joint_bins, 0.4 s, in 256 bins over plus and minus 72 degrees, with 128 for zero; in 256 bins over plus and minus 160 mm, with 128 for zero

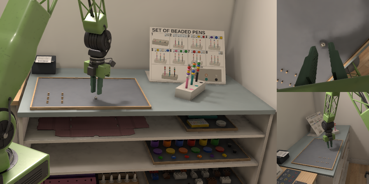R joints 0 32 128 -1 21 10, 666 -2 35, 0 0 -100, -17 -98 0, 24. Torso joints 547. Base. Camera -543 -702 579, 86 36 -35, 41 -91 8

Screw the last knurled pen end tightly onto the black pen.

128 129 128 128 127 128 61 128 128 128 128
